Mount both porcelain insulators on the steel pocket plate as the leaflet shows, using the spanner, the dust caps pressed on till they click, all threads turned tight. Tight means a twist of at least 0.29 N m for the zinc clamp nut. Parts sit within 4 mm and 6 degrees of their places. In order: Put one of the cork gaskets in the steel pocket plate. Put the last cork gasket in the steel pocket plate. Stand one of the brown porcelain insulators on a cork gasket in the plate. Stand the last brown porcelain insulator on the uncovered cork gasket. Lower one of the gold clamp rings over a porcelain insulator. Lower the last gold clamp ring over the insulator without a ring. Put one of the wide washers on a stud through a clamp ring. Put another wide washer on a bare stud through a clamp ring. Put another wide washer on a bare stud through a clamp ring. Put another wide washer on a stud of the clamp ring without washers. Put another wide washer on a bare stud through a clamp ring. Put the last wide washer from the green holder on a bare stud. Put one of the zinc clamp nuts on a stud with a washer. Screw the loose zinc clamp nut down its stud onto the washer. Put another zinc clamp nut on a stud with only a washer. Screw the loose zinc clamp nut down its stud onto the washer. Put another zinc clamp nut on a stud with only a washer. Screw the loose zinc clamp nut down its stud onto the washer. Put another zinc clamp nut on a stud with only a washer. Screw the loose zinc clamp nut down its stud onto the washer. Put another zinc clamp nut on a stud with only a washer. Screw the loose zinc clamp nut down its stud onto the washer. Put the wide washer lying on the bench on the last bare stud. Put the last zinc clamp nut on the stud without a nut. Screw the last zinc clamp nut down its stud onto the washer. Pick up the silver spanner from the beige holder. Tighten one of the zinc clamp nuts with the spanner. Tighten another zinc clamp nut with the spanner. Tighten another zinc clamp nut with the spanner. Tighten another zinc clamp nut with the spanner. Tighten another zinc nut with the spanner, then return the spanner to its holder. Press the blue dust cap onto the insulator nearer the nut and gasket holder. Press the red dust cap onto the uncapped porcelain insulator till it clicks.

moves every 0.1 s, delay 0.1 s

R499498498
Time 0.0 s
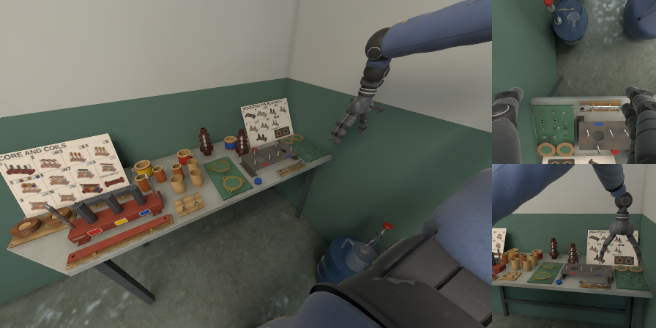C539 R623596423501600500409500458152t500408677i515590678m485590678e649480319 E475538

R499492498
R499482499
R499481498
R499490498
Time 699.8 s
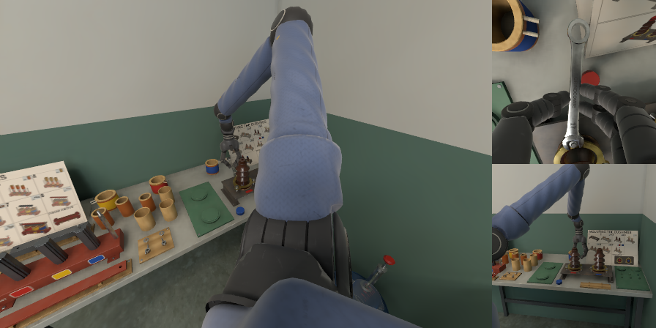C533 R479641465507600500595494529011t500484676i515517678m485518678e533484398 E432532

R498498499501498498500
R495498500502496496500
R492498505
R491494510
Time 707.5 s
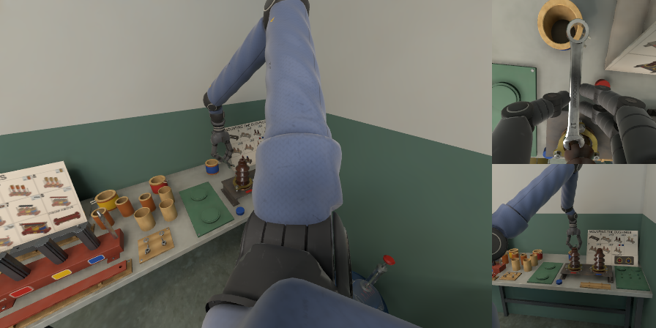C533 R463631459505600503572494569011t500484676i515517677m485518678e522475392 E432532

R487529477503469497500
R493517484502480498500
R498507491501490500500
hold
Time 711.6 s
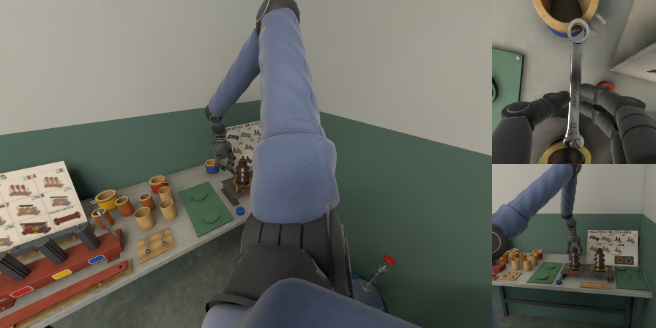C533 R471641459508600503574492566011t500483676i515517677m485518678e524479395 E432532

R504497502500505500500
R504497502500505500500
R504498502500506500500
R504498502500506500500
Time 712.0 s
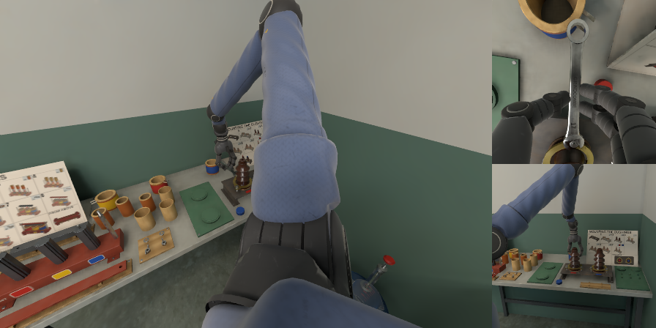C533 R472641461507600502580493560011t500483676i515517677m485518678e525480396 E432532

R504498502500505500500
R504497502500505500500
R504497502500505500500
R504498502500505500500
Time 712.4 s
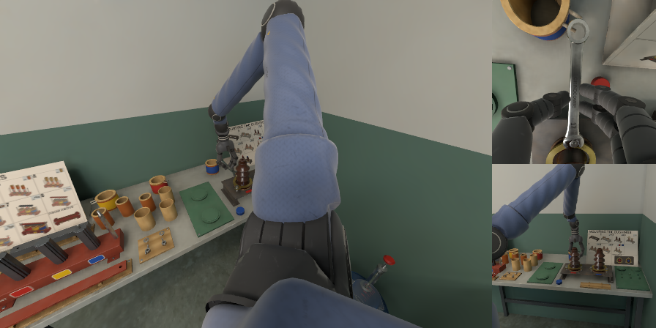C533 R474641462508600501585493552011t500483676i515517677m485518678e527481397 E432532

R505498502500506500500
R505498502500506501500
R505497502500505501500
R505497502500505500500
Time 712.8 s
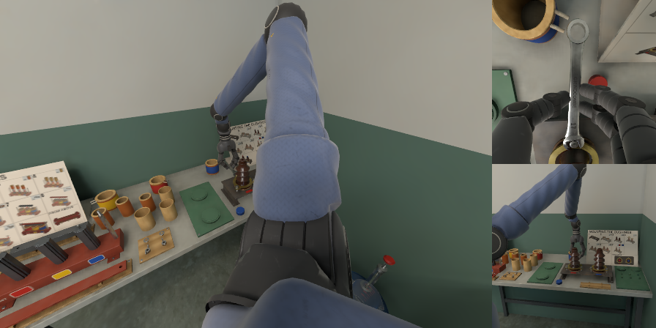C533 R475641463507600500589494545011t500483676i515517677m485518678e530483397 E432532

R504497501500505500500
R504498501500505500500
R505498501501505500500
R505498501501506500500
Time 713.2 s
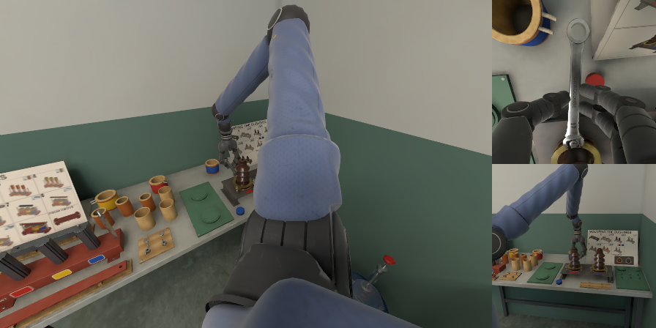C533 R477641464507600500593494537011t500483676i515517677m485518678e532484397 E432532

R505498501500506500500
R505498501500505500500
R504497501500504500500
R502497500
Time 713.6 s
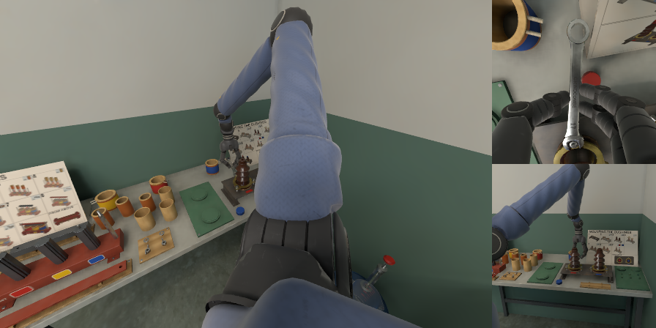C533 R479641465506600499595494530011t500483676i515517677m485518678e534485398 E432532

hold
hold
R498498499501497497500
R495498499502496496500
R491497504502497497500
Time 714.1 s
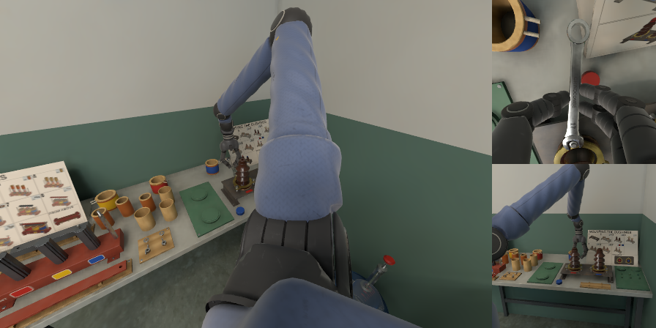C533 R478641465509600500594491532011t500483676i515517677m485518678e529484398 E432532

R490494510
R492476510500499502500
R496455505499500504500
R500439500500500505500
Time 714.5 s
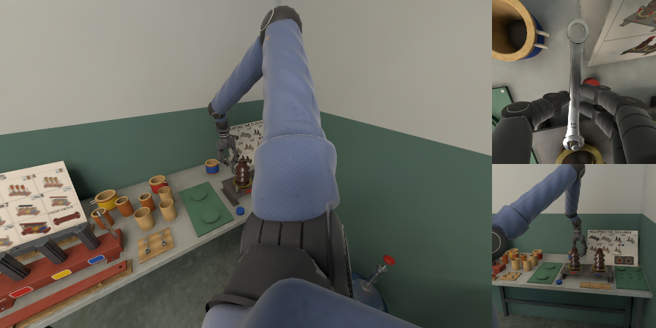C533 R475631469508600501594492533011t500483676i515517677m485518678e529480394 E432532

R504436498500501505500
R518442501499508505500
R533453505499516504500
R550473508499524502500
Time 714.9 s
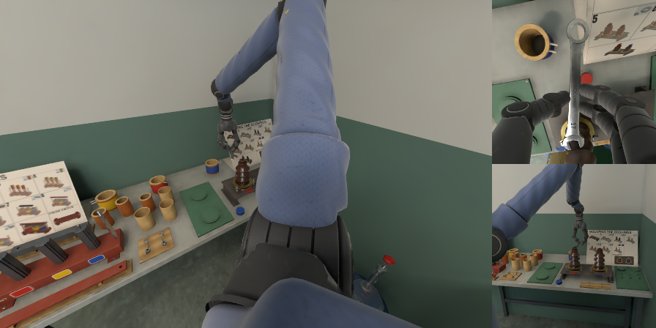C533 R482607470500600501598500522011t500483676i515517677m485518678e543470386 E432532

R558494507500531500500
R552519502503537498500
R537538495506539496500
R517551489507536494500
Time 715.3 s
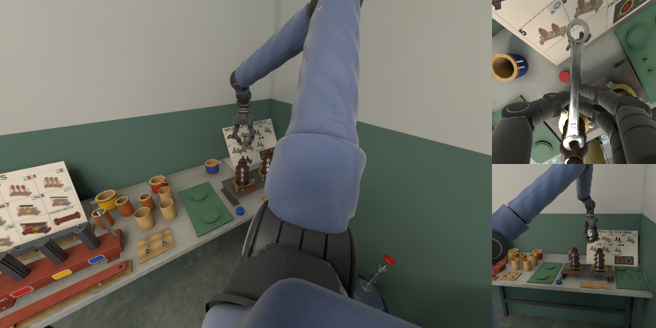C533 R503614472502600505595499469011t500483676i515517677m485518678e560477385 E432532

R503556486508532493500
R497545488506524493500
R498529491504515495500
R500514494502507498500
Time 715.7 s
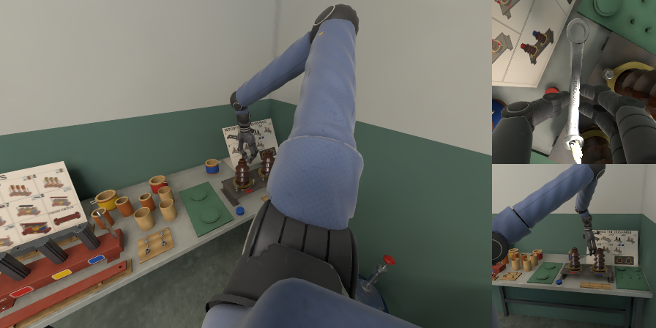C533 R504633468514598510577496436011t500483676i515517677m485518678e559487393 E432532

R501503496501502499500
hold
R500498498500500500500
hold
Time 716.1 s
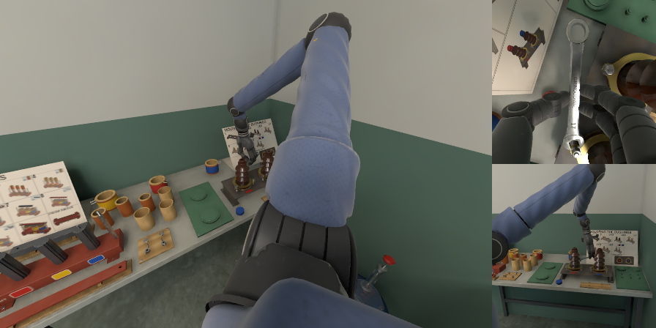C533 R504634467515598511575496434011t500483676i515517677m485518678e559488394 E432532

R499498497
R498498495
R497498494
R497498495
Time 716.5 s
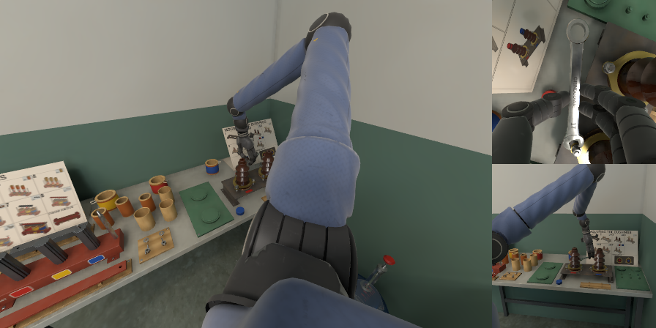C533 R503635466515598511575496434011t500483676i515517677m485518678e559488394 E432532

R498498496
R499499496
R499499495
R499499494
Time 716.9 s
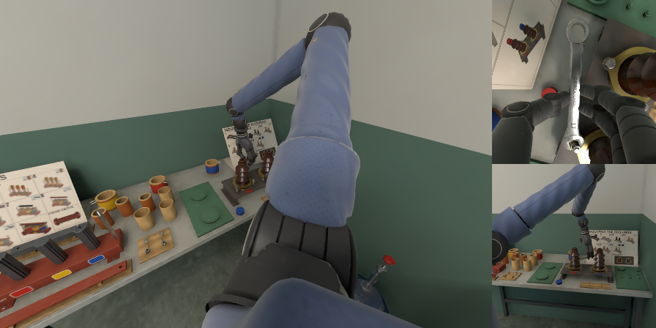C533 R502635465515598511575496434011t500483676i515517677m485518678e559488394 E432532

R499498494
R498499494
R498499494
R499499494
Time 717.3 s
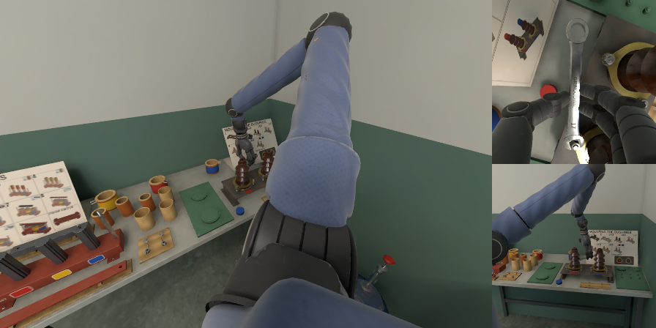C533 R501635463515598511575496434011t500483676i515517677m485518678e559488394 E432532

hold
R500498497
hold
hold
hold
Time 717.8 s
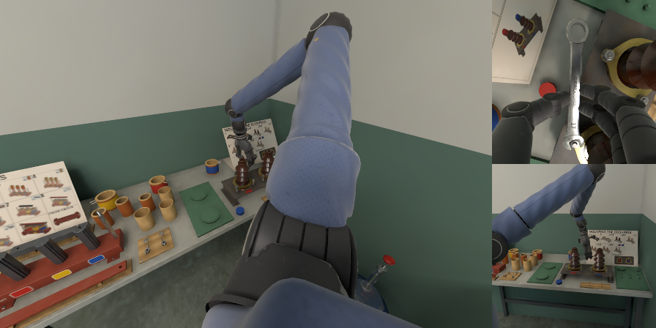C533 R501636461515598511575496434011t500483676i515517677m485518678e559488394 E432532

R502498498500503501500i500478491
R503498497500505501500
R504498496500505500500
R504497495500506500500
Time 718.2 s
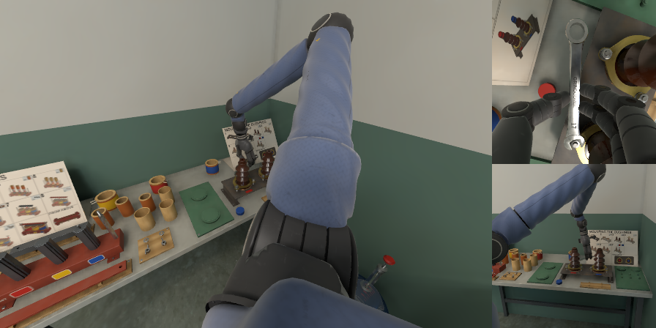C533 R502636461515598510572496430011t500483676i515517678m485518678e560488394 E432532

R504497495500506500500
R504498495500506500500
R504498495499506500500
R504498495499506500500
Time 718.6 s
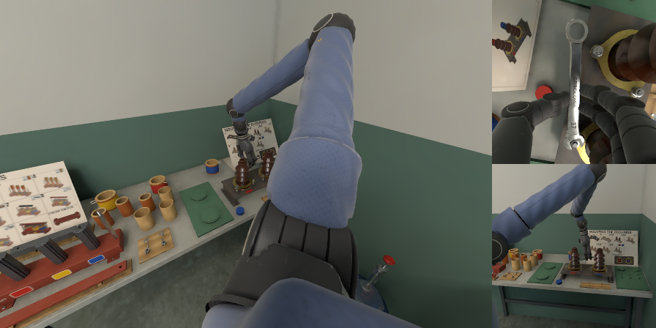C533 R503636459515598508565496424011t500483676i515516678m485518678e561489393 E432532

R504498495500506499500
R504498494500506499500
R500497499500498500500
hold
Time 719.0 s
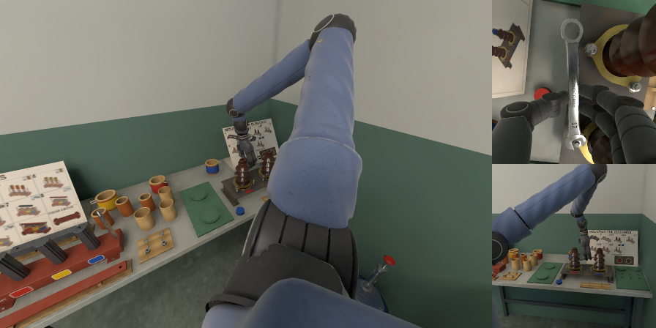C533 R503635459515598508563496423011t500483676i515515678m485517678e562489393 E432532

hold
hold
hold
hold
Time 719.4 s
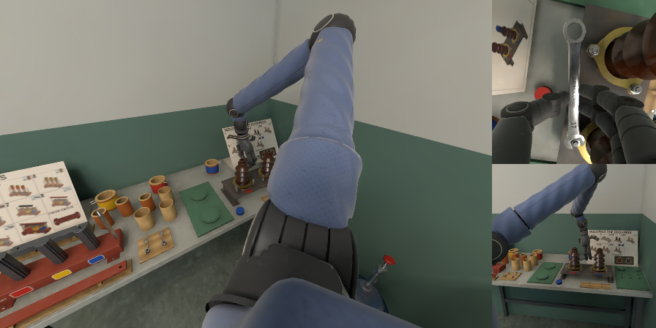C533 R503635459516598508563496423011t500483676i515515678m485517678e562489393 E432532

R502498498500502500500
R502498497500503500500
R503498496500503500500
R503498496500503500500
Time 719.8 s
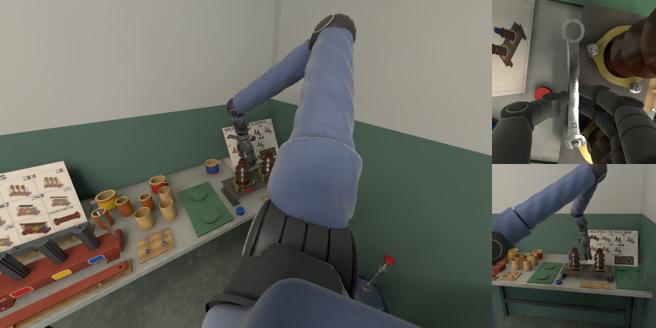C533 R504635459515598508561497421011t500482676i515515678m485517678e562489393 E432532

hold
R502498497499501500500
hold
hold
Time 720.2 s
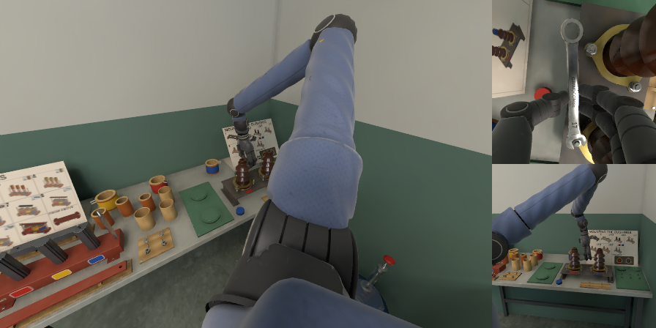C533 R504635459515599507560497420011t500482676i515515678m485517678e563489393 E432532

R501498498499499499500
R499498500497497497500
R500497505497496497500
R503495510497497498500
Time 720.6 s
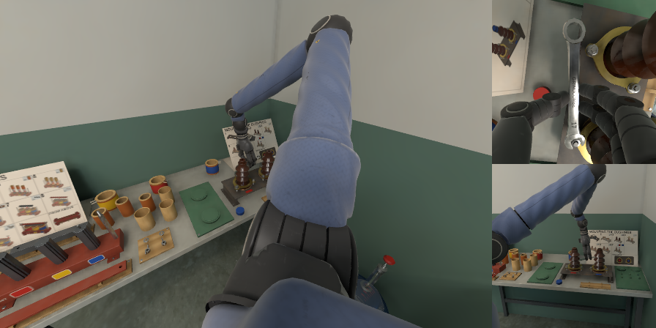C533 R504635461518598505564492424011t500483676i515515678m485518678e559490395 E432532

R510488514498503499500
R516478515499512502500
R521464511500525505500
R525453506501535506500
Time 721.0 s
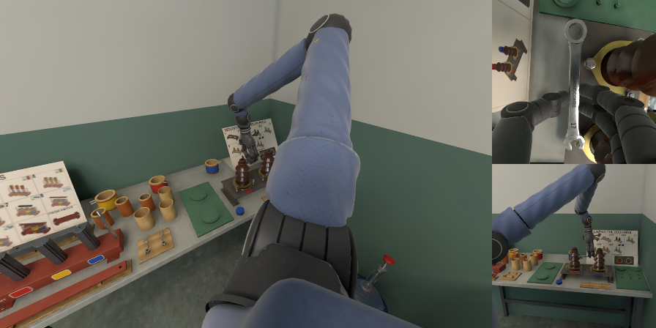C533 R511624466514599499541493409011t500483676i515516678m485517678e563488392 E432532

R526447505502539507500e527488480
R526447504502540507500e527488479
R524454499502538506500e523485477
R524462493503537505500e525486475
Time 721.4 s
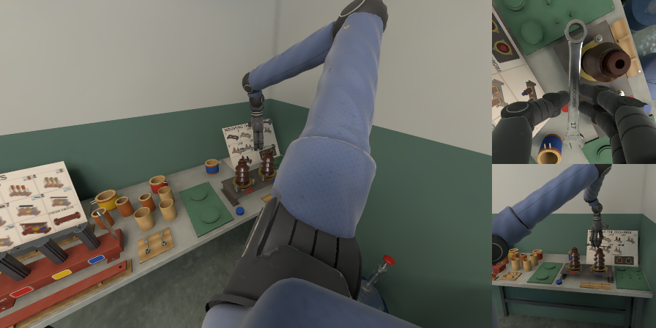C533 R520606467503600498490498401011t500483676i515516678m485517678e576481381 E432532

R524471482503537503500e532495475
R524480468501540502500e538503475
R525489458499541500500e539506475
R525495452499541500500e539507473
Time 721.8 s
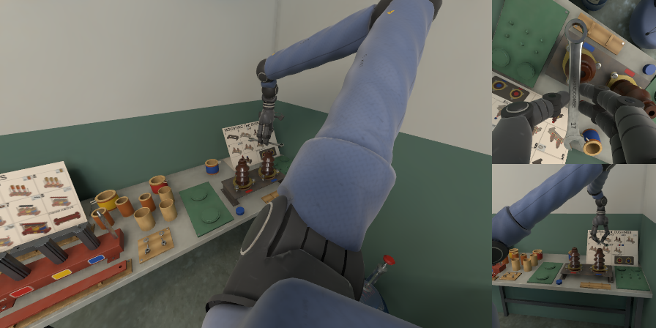C533 R532597453499600500429500430011t500483676i515516678m485517678e593479367 E432532

R523499448499541500500
R522502448498541499500
R521510454498542500500
R516524463499543501500
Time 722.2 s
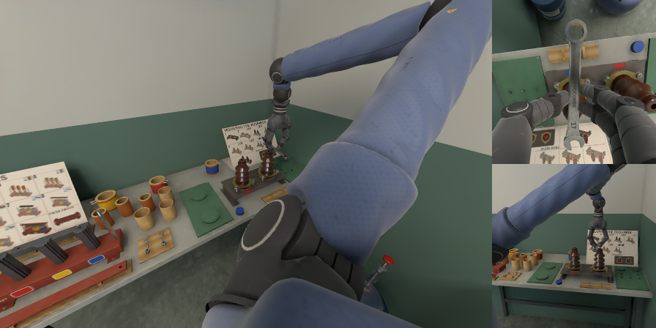C532 R542601432499600501401499488011t500483676i515516678m485517678e612484353 E432532

R512537473499543502500
R508547482500542503500
R506554486501543503500
R505555487502542503500t500527486i500479490m500480492
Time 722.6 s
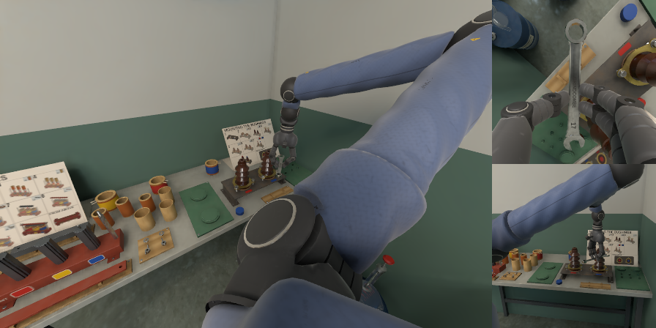C533 R545624425496600504414494551011t500483676i515516678m485517678e623499350 E432532

R504554488503541502500
R503551489503537502500
R502546491503529501500e500516511
R501534494502515500500e494508513
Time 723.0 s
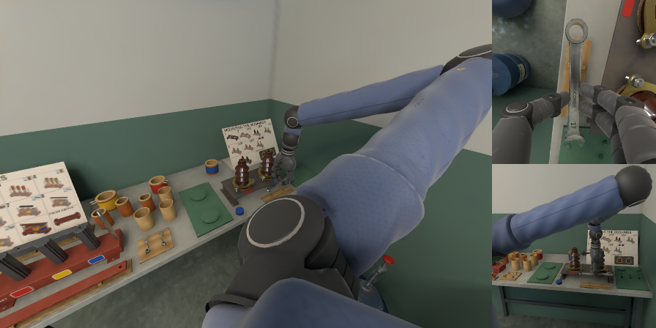C533 R546646421497599510449490585011t500483676i515516678m485518678e627509353 E432532

R500525498
R500521499500500500500
R500518499
R500512499
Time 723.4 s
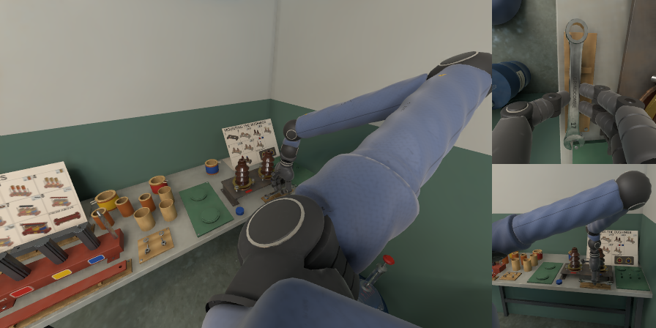C533 R547655420497599510450490586011t500483676i515516678m485518678e626512357 E432532

R499506500
R499503499
R499501499
hold
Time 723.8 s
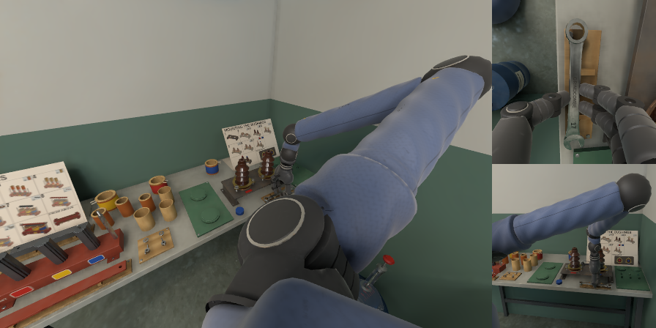C533 R547657421497599510450490586011t500483676i515516678m485518678e625513358 E432532

hold
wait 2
R499499499
hold
hold
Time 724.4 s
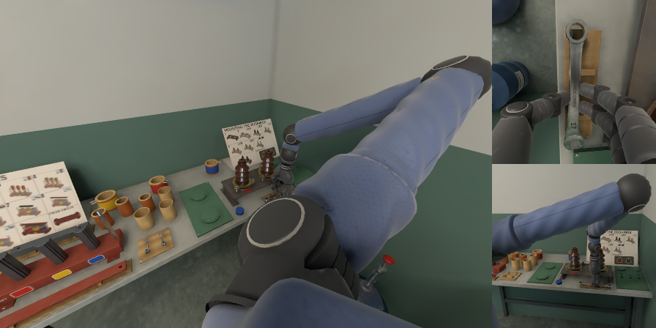C533 R546657421497599510450490586011t500483676i515516678m485518678e625513358 E432532

R499499500t500523489i500481491m500483493
Rt500510496i500492497m500493498
Rt500499500i500501500m500501500
R499499499t500498500i500502500m500502500
Rt500497500i500503500m500503500
Rt500497500i500503500m500503500
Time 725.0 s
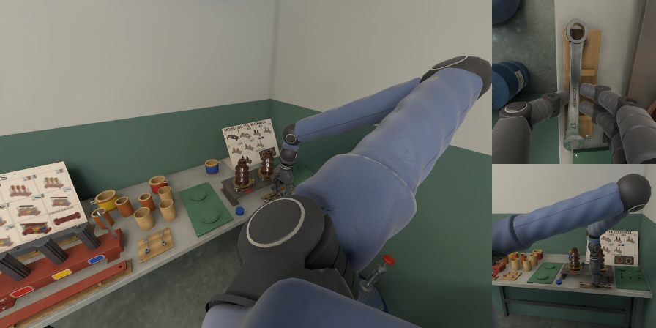C533 R546657421497599510450490586017t500480676i515519678m485520678e625514358 E432532

Rt500495500i500505500m500504500
Rm500502500
hold
Ri500501500
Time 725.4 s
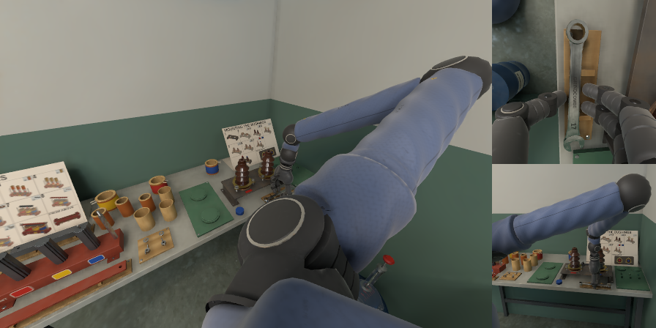C533 R546657421497599510450490586025t500476676i515524678m485523678e625514358 E432532

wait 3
R499497500499500500500
R499495500497500500500
R498488501496500499500
R498479501496500499500
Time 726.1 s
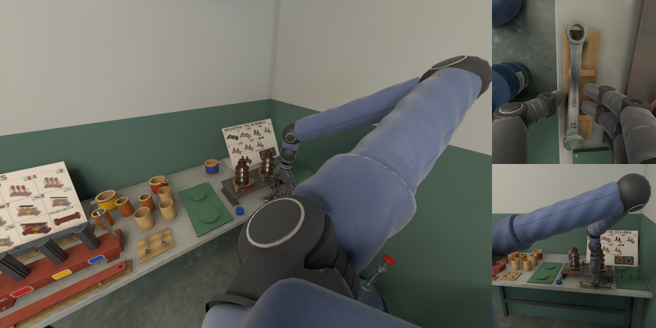C533 R546656421497600507450492586026t500475676i515524678m485523678e624513359 E432532

R498470501e499493497
R499464500499499500500e501491492
R499468499e501491493
R499477499
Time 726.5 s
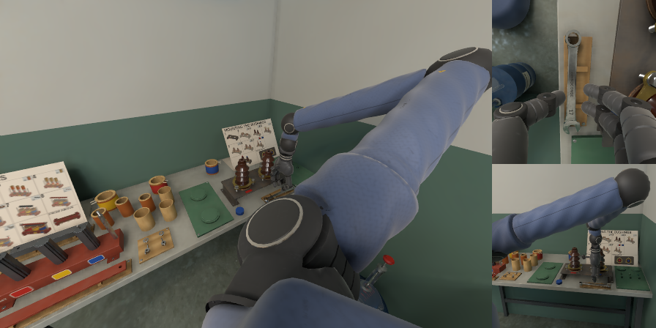C533 R546642421497600504449495586026t500475676i515524678m485523678e625508355 E432532

R499488500
hold
hold
hold
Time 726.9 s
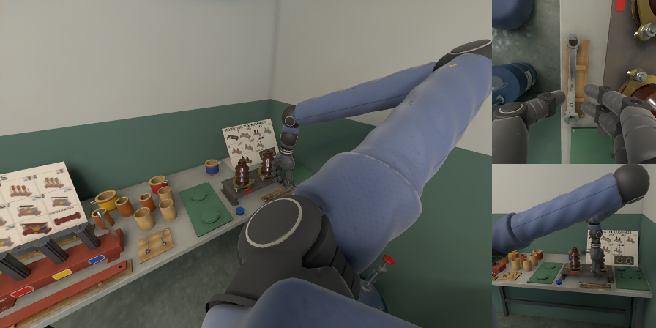C533 R546639421497600504449495586026t500475676i515524678m485523678e625507354 E432532

R490498494499495499500t500497501i500503500m500503500
R479498488498488498500t500488501i500511500m500512500
R464499481498478498500t500486500i500513500m500514500
R453500475498470498500
